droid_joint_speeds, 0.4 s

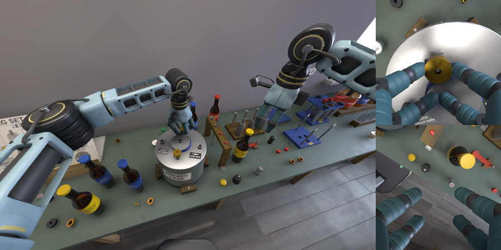R joints 107 58 -86 105 -76 105 -91, 447 -254 1071, 0 0 -100, 76 -65 0, 35, tips 18 -26 131, 19 26 131, -19 26 131, -19 -26 131. L joints 89 15 -86 77 -92 94 -59, 516 28 952, 0 0 -100, -50 -86 0, 23, tips 19 19 131, 19 -20 131, -19 -6 126, -19 7 127. Torso joints 667. Base. Head 0 45. Camera 136 -1 1369, 70 0 -71, 0 -100 0

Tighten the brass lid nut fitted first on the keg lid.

[0.00, 0.00, 0.00, 0.00, 0.00, 0.00, 0.00, 0.69, 0.000, 0.000, 0.000, 0.000, 0.000, 0.000, 0.000, 0.000, 0.000, 0.000, 0.000, 0.000, 0.01, -0.03, -0.01, -0.16, 0.01, -0.01, -2.18, 0.92, 0.000, 0.000, 0.000, 0.000, 0.000, 0.000, 0.000, 0.000, 0.000, 0.000, 0.000, 0.000, 0.000, 0.000, 0.000, 0.000, 0.00, 0.00]
